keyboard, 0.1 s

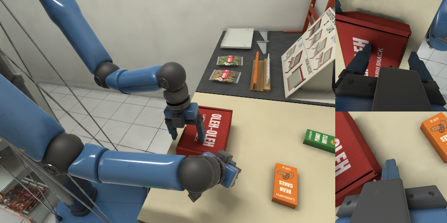R 129 525 356, 51 68 53, 72 0 -69, 0. L 11 483 452, 13 99 -5, -93 14 34, 84. Camera 573, -7 63 77, 99 12 0

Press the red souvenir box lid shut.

R> a8 r10 s10 e1 z15 L> a2 r16 w6 k1 l2
